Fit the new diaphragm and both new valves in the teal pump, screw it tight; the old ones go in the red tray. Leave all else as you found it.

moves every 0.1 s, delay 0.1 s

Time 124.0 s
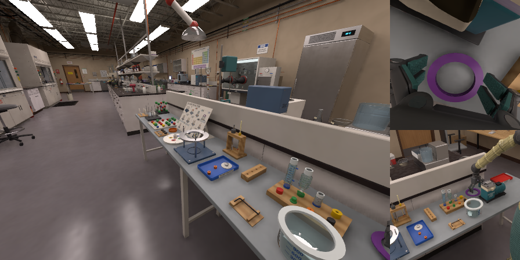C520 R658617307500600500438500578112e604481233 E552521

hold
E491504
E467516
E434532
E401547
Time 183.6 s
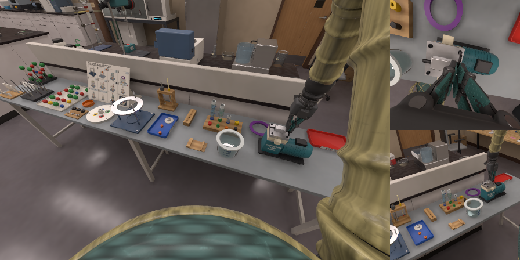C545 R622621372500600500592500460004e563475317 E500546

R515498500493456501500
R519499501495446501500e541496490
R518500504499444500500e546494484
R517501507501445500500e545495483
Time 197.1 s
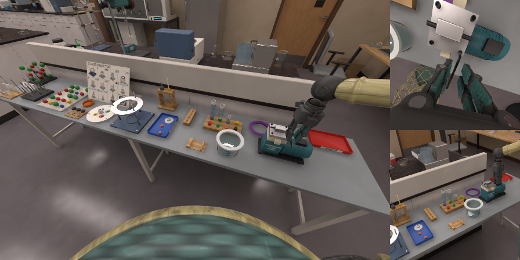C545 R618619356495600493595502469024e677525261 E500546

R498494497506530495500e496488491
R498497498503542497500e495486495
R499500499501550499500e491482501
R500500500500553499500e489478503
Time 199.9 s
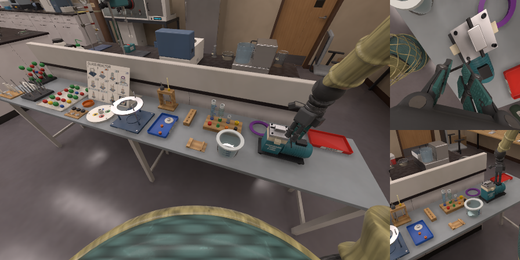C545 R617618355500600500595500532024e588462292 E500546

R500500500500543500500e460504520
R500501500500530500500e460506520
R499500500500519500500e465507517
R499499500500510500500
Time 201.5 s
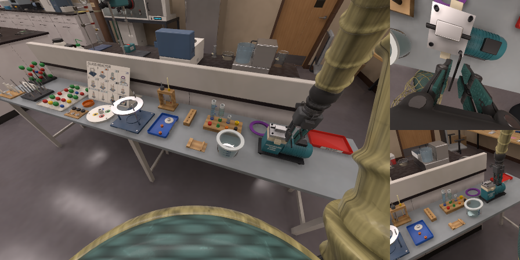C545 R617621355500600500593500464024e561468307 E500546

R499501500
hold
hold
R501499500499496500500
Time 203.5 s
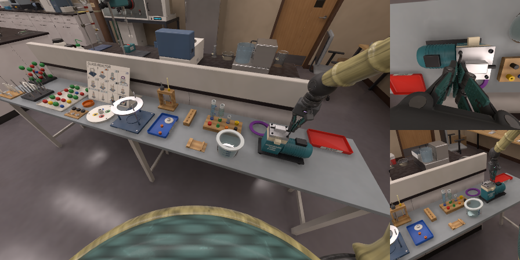C545 R625621373505600506416501554004e622474289 E500546

R482501504500445501500e548527482
R481501500500445501500e546529483
R481501496500445501500e544531483
R482501492500445501500e541532484
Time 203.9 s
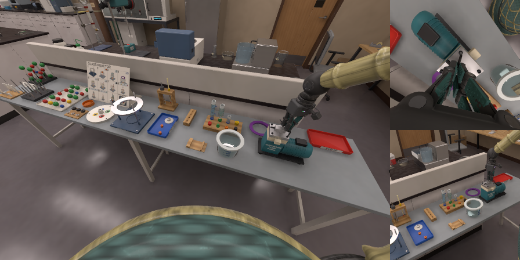C545 R618621374500600507403502475004e640485282 E500546

R484501488500445502500e539533483
R486501486499445502500e537534484
R490501483499445501500e533534485
R493501482499445501500e531533484
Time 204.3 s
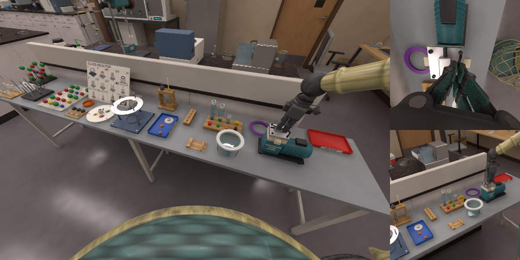C545 R612621370495600504453501412004e656498276 E500546

R497500481499445501500e528532484
R501500481499445501500e524530485
R505501482499446500500e521528486
R508501484499447499500e518526488
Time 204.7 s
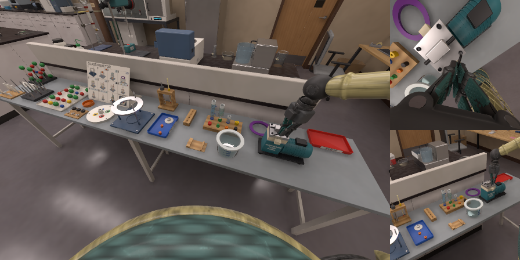C545 R611621362493600499533501406004e668511269 E500546

R511501486499448499500e516524488
R513500489499449500500e514522488
R511500493499460500500e509516493
R507501496499475499518e505509497
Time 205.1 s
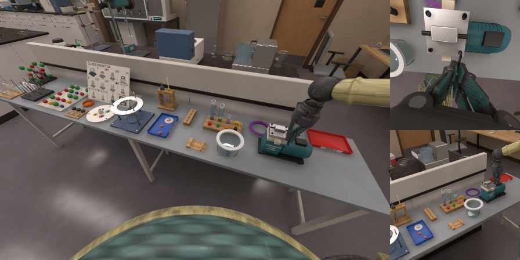C545 R616621357496600495589501455004e675522263 E500546

R503501498499488498500
R501501499499496499500
hold
R499499499
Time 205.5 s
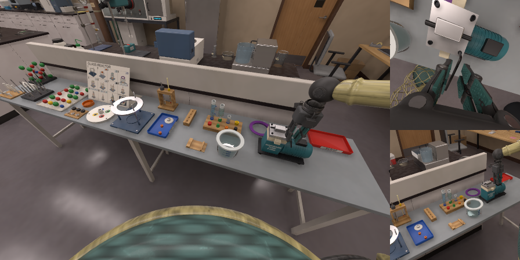C545 R618621356498600493595500470024e677524262 E500546

R499495500
R499490500
R497490499503509499500
R496493498507521497500e500495489
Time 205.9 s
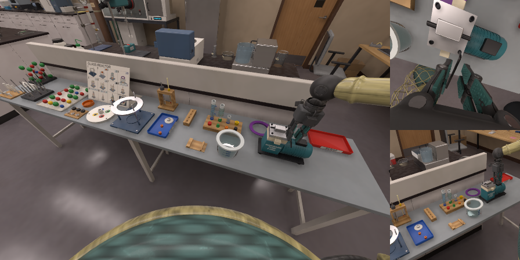C545 R617619356498600494595500469024e676524261 E500546

R497496498506535497500e497491492
R498498499502546499500e493485498
R499500500500551500500
R499500500500552500500e488478503
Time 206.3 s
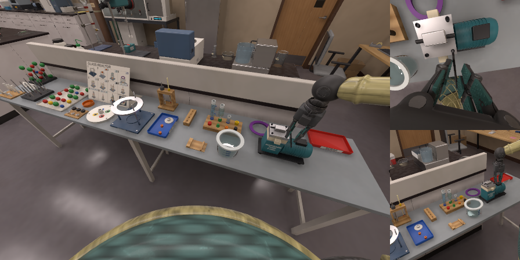C545 R617617356500600500563500422024e675519258 E500546

R499499500500553500500e488479503
R499499499500553500500e487478504
R499499500500553500500
R500500500500554500500e482473505
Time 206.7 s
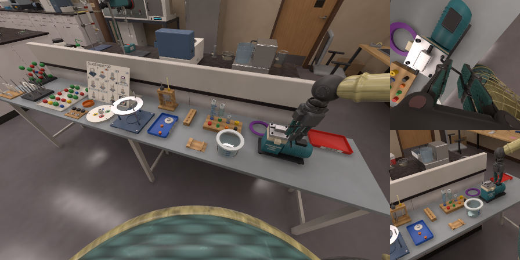C545 R616617355500600500489500401024e669510260 E500546

R499499500500555500500e480473505
R499499500500555500500e478472506
R500499500500555500500
R499499500500556500500e471468509
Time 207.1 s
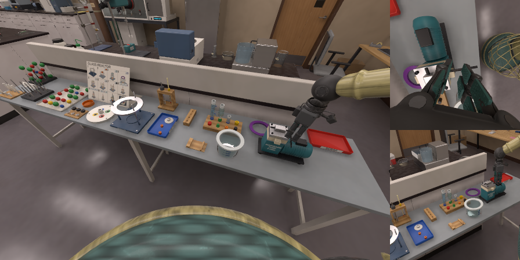C545 R616617356500600500414500449024e657494263 E500546

R499499500500556499500e469469510
R500500499500555499500
R500500500500555500500e463470513
R499499500501555500500
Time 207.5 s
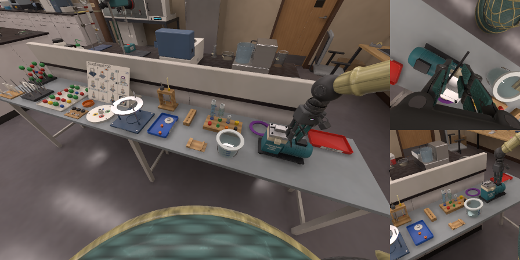C545 R617617356501600500402501520024e646484267 E500546

R499499500501555500500e459473515
R499499499500555500500
R500499500500555500500e457478517
R500499500500555500500
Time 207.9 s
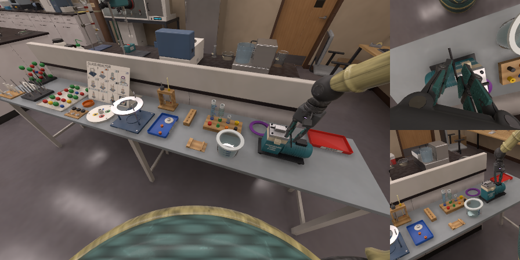C545 R616617356500600500449500586024e628472274 E500546

R499500500500555500500
R499500500501555500500e456486519
R499499500501554500500
R500499499500555500500e459492518
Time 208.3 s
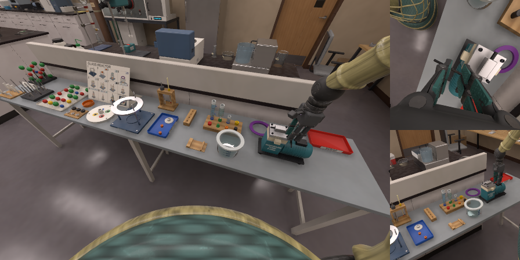C545 R616618356500600500529500596024e609465282 E500546

R500500500500555500500
R500500500500555500500
R499499500500554500500e459499518
R499499500500554500500
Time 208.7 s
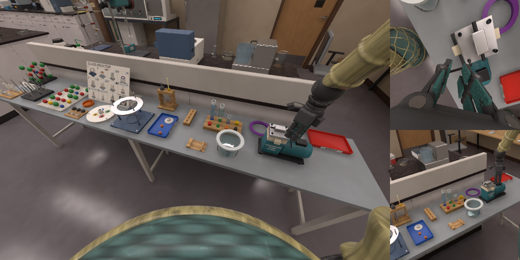C545 R617618356500600500590500543024e590462290 E500546

R500500499500550500500e456504520
R500500500500541500500e449507524
R499500500500530500500e451509524
R499500500500519499500e461509519
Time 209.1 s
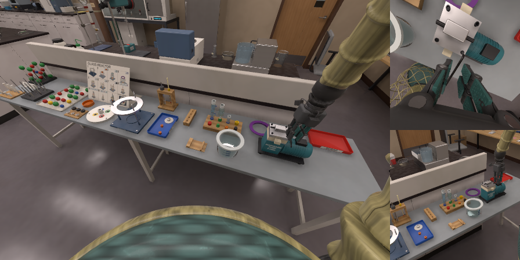C545 R617617356500600500597500476024e571463299 E500546

R500500500500510500500e476507511
hold
hold
hold
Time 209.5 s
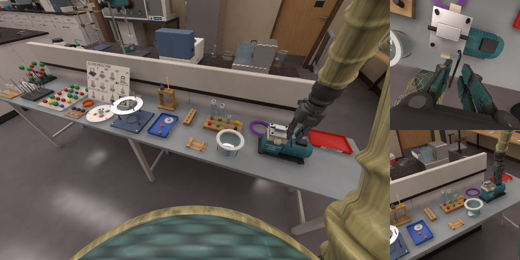C545 R617617356500600500593500463024e560466305 E500546

hold
R499503499500501500500
R500507499500502500500
R499509500
R498508501
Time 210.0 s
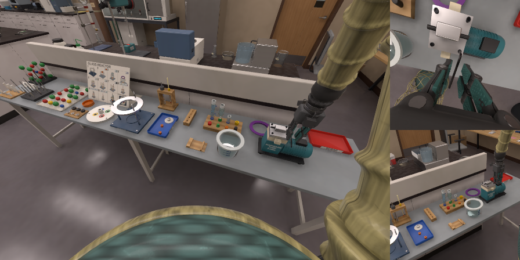C545 R617619356500600500593500462024e560467306 E500546

R498505500
R499502500500500500476
hold
hold
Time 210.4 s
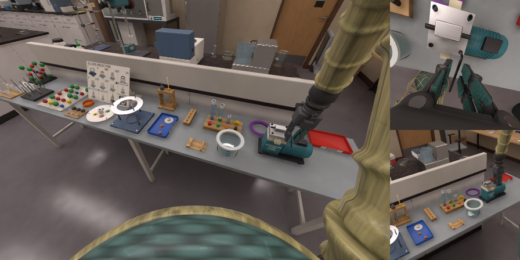C545 R616621356500600500592500462014e561468308 E500546

hold
R501500500500497500500
R508499499497477500500
R515498500493456501500
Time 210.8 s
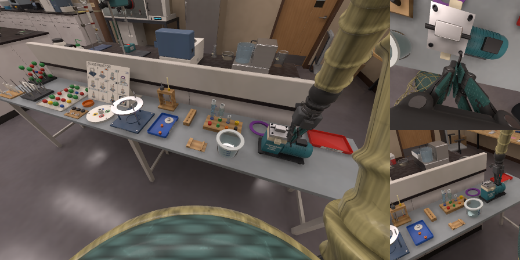C545 R616621356500600500593500463004e562468307 E500546

R518499502495446500500e538497492
R518500504499444500500e544494486
R517501507501444500500e545496484
R515501511501445500500e544498483
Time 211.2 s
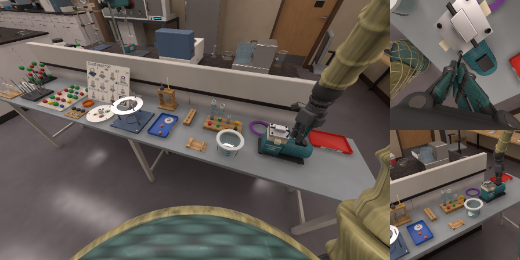C545 R623621356502600493594500535004e576467305 E500546

R511501514501445499500e542500484
R508501516501444499500e543503484
R505501518501444500500
R501501519500445501500
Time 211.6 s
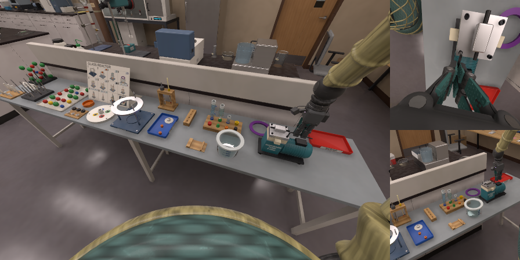C545 R629621362508600497537500593004e594467298 E500546

R497501518500445501500e548510483
R493501517501444501500
R490501515501445502500
R487501513500445502500e551519482
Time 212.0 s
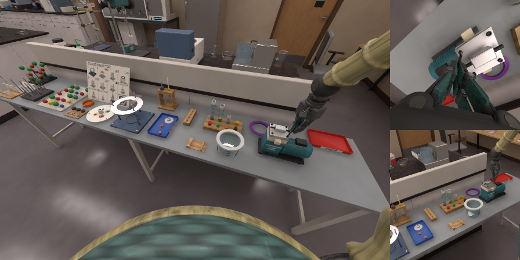C545 R629621369508600503456501590004e612471291 E500546

R484501510500445501500e551522482
R481501507500444501500e549525483
R480501503500444501500e548528483
R480501500500444501500e547531483
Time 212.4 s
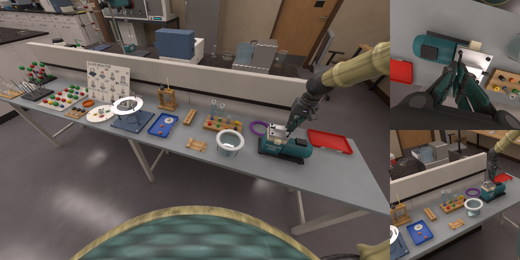C545 R623621374503600507404501528004e632479285 E500546

R481501495499445501500e544532484
R482501492499445501500e541533485
R484501489499445501500e539534485
R486501486499445502500
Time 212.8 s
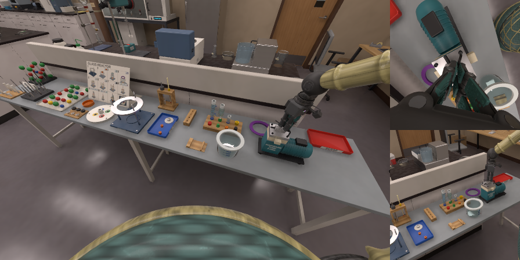C545 R615620373498600506415502447004e649491278 E500546

R490501483499444502500
R493501482499445501500e530533484
R497501481499445500500e528533485
R501500481499445501500e525531485
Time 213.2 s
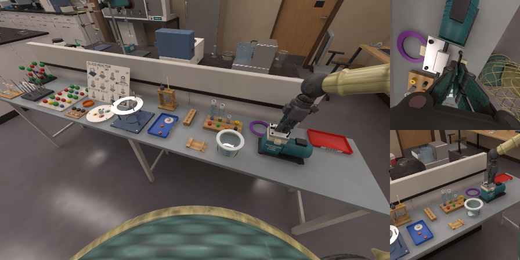C545 R611620367494600502482501402004e663505272 E500546

R505500482499446501500e522529485
R508501484499447500500e518526487
R511501487499447499500e515524489
R513500489499448499500e513522490
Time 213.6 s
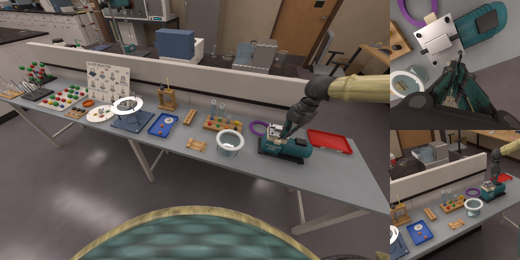C545 R612620360494600497559501419004e672517265 E500546

R511500493499459500500e509516493
R507501496499475499518e505509497
R503501499499488499500e501503501
hold
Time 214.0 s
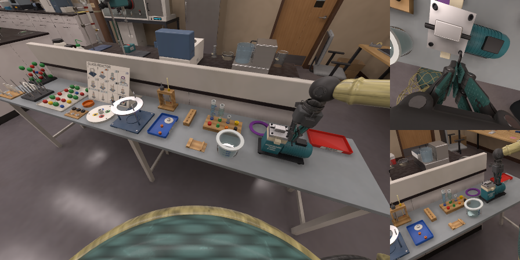C545 R617620356497600494594500467007e677525262 E500546

hold
R499499499
R499495499
R499490500
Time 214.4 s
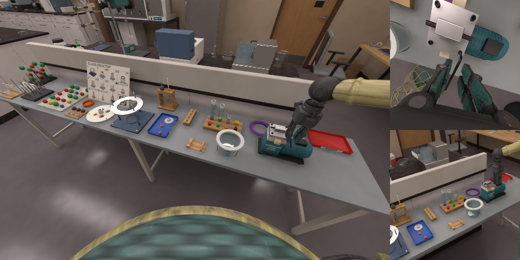C545 R617621356498600493595500470024e677525262 E500546

R498490499503509499500
R496493498507521497500
R496496498506535497500e498491492
R498498499502546499500e494486498
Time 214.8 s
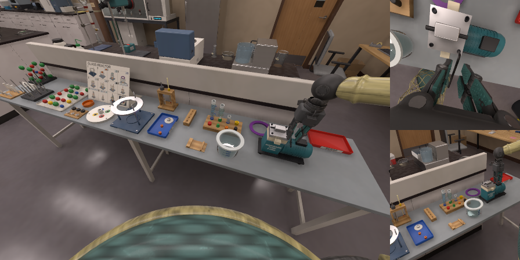C545 R617617356499600498590500456024e677523259 E500546

R499500500500551500500e491482502
R500500500500552500500
R499499500500553500500e487478503
R499499500500553500500
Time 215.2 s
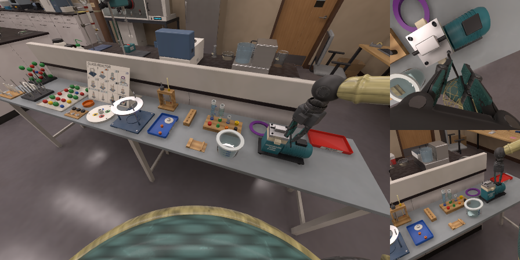C545 R616617355500600500538500407024e673516258 E500546

R499499500500553500500e485476504
R500499500500554500500e483474505
R499500500500555500500e481473506
R499500500500556500500
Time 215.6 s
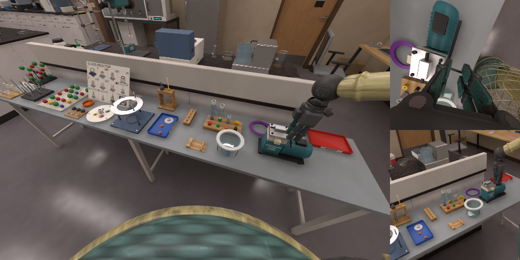C545 R616617356500600500460500408024e666505260 E500546

R499499500500555500500e475470507
R499498500500555500500e474470508
R500499499500555500500e470470509
R500500500500555499500e466469511
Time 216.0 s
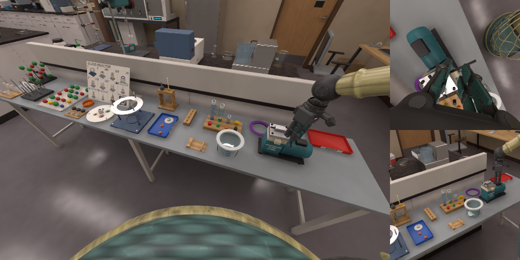C545 R616617356500600500405500468024e656492264 E500546

R499500500500555499500
R499499500501555500500e461470514
R499499499501555500500
R500499499500555500500e458475516
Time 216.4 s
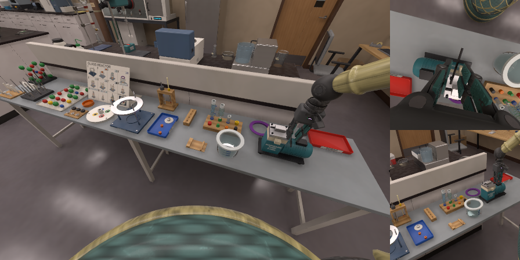C545 R616617356500600500413500549024e640478269 E500546

R500499500500555500500
R500499501500555500500e457480518
R499499500500555500500
R499500499500555500500e456486518
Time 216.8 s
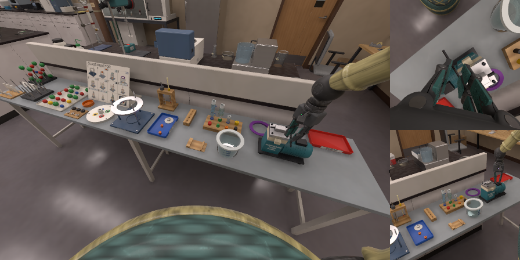C545 R616617356500600500477500597024e620468277 E500546

R499500500501555500500
R500500500501555500500
R500499500500555500500e458493519
R499499500500554500500
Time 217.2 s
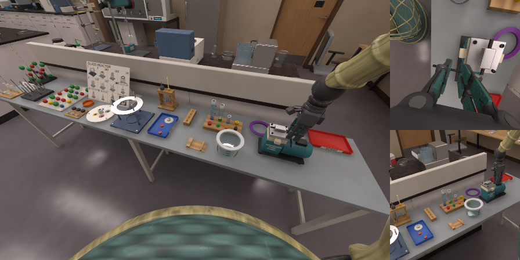C545 R616617356500600500557499582024e600463285 E500546

R500500499500554500500e460498519
R500500500500555500500
R499500500500550500500e456503521
R499500500500541500500e449506523
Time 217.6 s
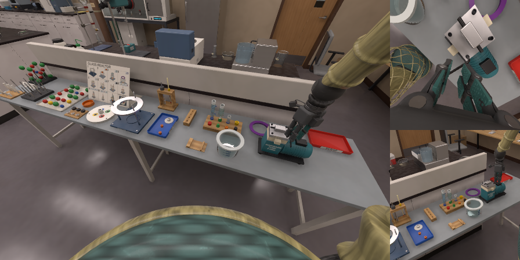C545 R616617356500600500599500514024e583462294 E500546

R499500499500530500500e451509523
R499499500500519500500e462508518
R500499500500510500500e477506511
R501500500
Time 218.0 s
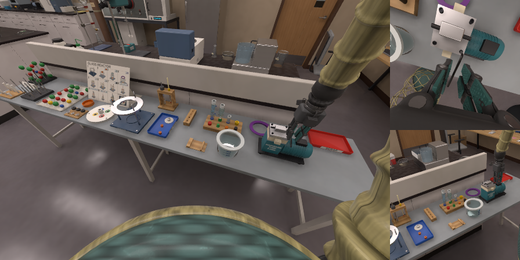C545 R616617355500600500594500466024e564465302 E500546

hold
hold
hold
R499503500500502500500e495503505
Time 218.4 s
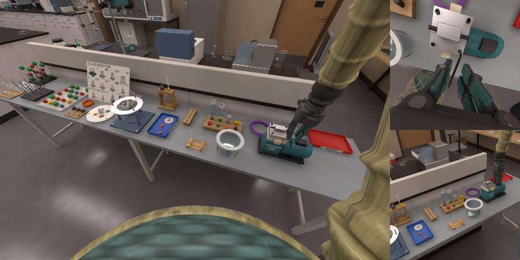C545 R616617356500600500593500463024e561466304 E500546

R500507500500505500500e491506510
R499509500e492507511
R498508501e494506509
R498505500e496503505
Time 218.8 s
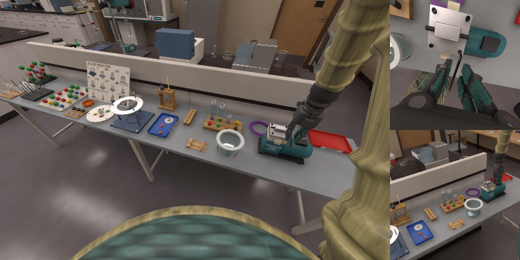C545 R616620356500600500591500459024e559468307 E500546

R499503500501500500476
hold
hold
hold
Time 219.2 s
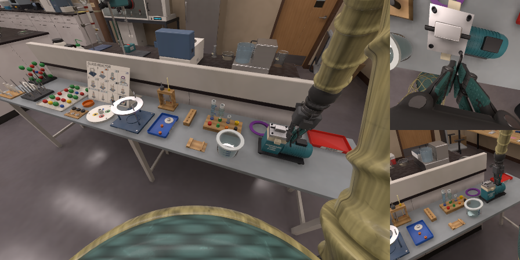C545 R616621356500600501591500459004e558469309 E500546

R501499500499496500500
R508498499496477500500
R515498499493456501500
R518499501495446500500e539496492
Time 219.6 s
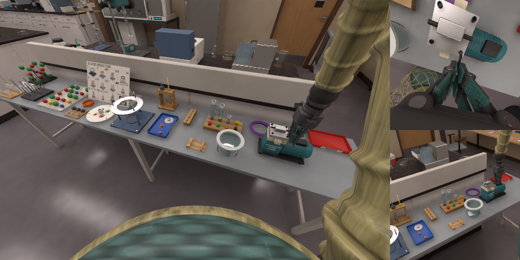C545 R618621355500600496598499482004e561469309 E500546

R518500504498444500500e544493485
R517500507500444500500
R515500510501445500500
R512501513501445500500
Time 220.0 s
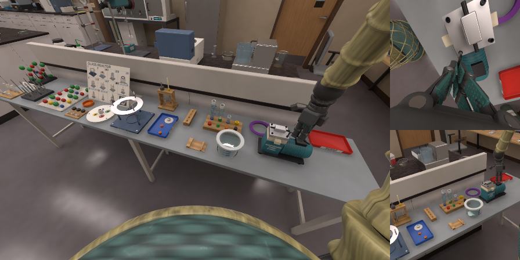C545 R626621358504600494580501560004e578467304 E500546

R509500516501444499500e544501484
R505500518501444500500
R502501519501445501500
R498501518501445501500
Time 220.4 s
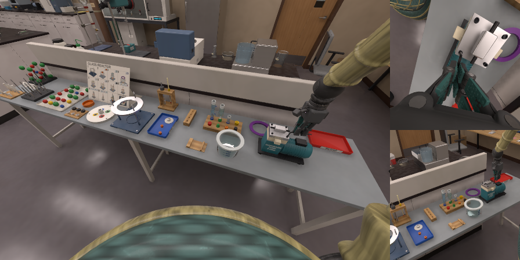C545 R630621365508600499498501600004e600468296 E500546

R494501518501445501500e547511482
R490500516500445500500e549514481
R487501514500445501500e549517481
R484501511500444501500e549520482
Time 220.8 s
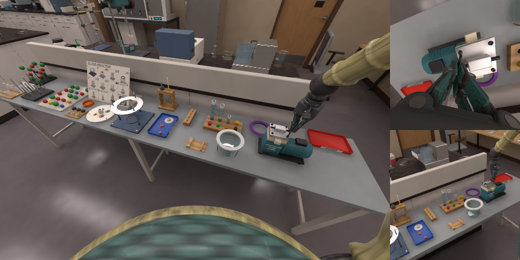C545 R627620372507600504432502574004e615472291 E500546

R482501508500444501500
R481500504500445501500
R481500500500445502500e548528482
R481500496500445502500e548531482
